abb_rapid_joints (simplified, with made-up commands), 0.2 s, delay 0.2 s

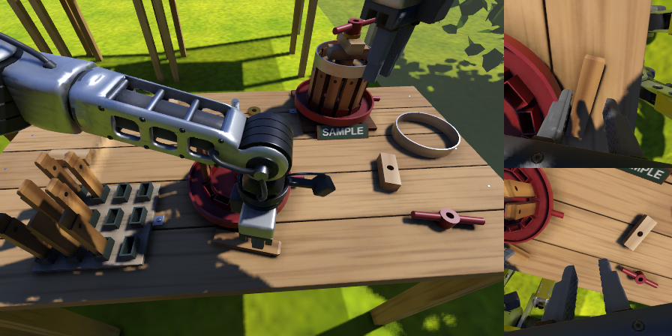R joints 109 45 -90 92 105 -103 19, 458 -219 288, 0 1 -100, 51 -86 -1, 25. L joints 90 8 -104 109 -95 76 -3, 312 -31 68, 0 0 -100, -97 24 0, 36. Torso joints 416. Base. Head -3 49. Camera 118 -4 466, 65 -4 -76, -6 -100 0
T_ROB_R: MoveAbsJ [109.4,45.1,-89.6,92.5,104.9,-103.1,18.7], v10, fine, tool0;
T_ROB_R: g_MoveTo 25.1;
T_ROB_L: MoveAbsJ [90.2,8.4,-104.4,109.3,-94.6,76.5,-2.7], v10, fine, tool0;
T_ROB_L: g_MoveTo 36.0;
Set_torso [416.3];
Set_base [0.0,0.0,0.0];
Set_head [-3.4,49.1];

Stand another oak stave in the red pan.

T_ROB_L: MoveAbsJ [89.8,8.3,-104.7,109.2,-95.2,76.1,-4.2], v10, fine, tool0;
Set_base [0.2,0.0,0.0];
Set_head [-3.6,49.1];
